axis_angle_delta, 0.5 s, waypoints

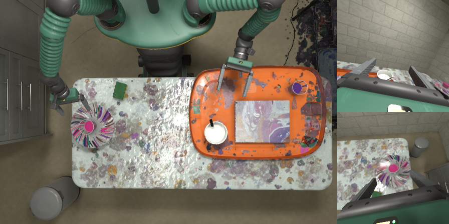R 493 -379 314, 49 2 -87, 16 -98 7, 110. L 414 347 330, 96 -25 -7, -25 -97 7, 110. Base. Camera 512 110 1483, -1 -4 -100, 1 100 -4

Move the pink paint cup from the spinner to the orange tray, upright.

right position: 0.4 0.6 0.2; rotation: 0.68 -0.03 -0.73 6.2
left position: 0.0 0.0 0.0
